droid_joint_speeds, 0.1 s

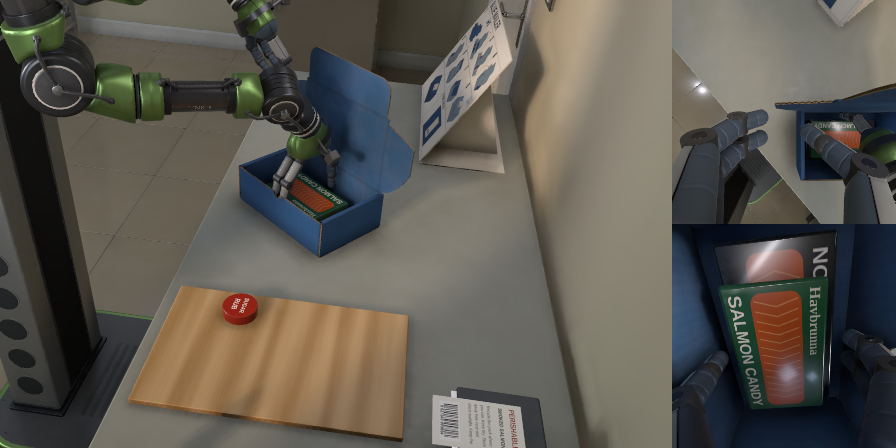R joints -24 4 82 21 -51 147, 497 -1 45, 0 0 -100, -65 -76 0, 114, tips 0 -66 145, 12 65 147, -12 65 147. L joints -25 -20 134 -5 -69 151, 408 137 235, 29 29 -91, 71 -71 0, 32, tips 0 25 145, 12 -24 146, -12 -23 146. Torso joints 817. Base. Camera 642 -1070 757, -6 81 -59, 99 13 7

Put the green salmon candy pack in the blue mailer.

[0.07, -0.06, 0.50, -0.04, -0.44, 0.09, 0.09, 0.000, 0.000, 0.000, 0.000, 0.000, 0.000, 0.000, 0.000, 0.000, 0.01, 0.01, -0.01, 0.01, 0.00, -0.01, 0.75, 0.000, 0.000, 0.000, 0.000, 0.000, 0.000, 0.000, 0.000, 0.000, 0.000, 0.000, 0.000, 0.00]
